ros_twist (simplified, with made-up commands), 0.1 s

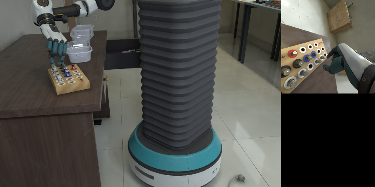R 622 -115 831, 33 4 -94, -10 99 1, 15, tips 15 26 124, 16 67 125, 6 44 73, -10 41 65, -22 40 59. Base. Camera 1106 797 1141, -65 -63 -42, -68 73 -3

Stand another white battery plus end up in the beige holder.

twist: {linear: {x: -0.004, y: -0.007, z: 0.004}, angular: {x: -0.02, y: -0.06, z: 0.46}}
gripper: {position: 0.017}
thumb: {thumb_x: 0.000, thumb_y: 0.000, thumb_z: 0.000}
index: {index_x: 0.000, index_y: 0.000, index_z: 0.000}
middle: {middle_x: 0.001, middle_y: -0.010, middle_z: 0.002}
ring: {ring_x: 0.000, ring_y: -0.003, ring_z: 0.010}
little: {little_x: 0.000, little_y: 0.000, little_z: 0.000}
cmd_vel: {linear: {x: 0.000, y: 0.000}, angular: {z: 0.00}}
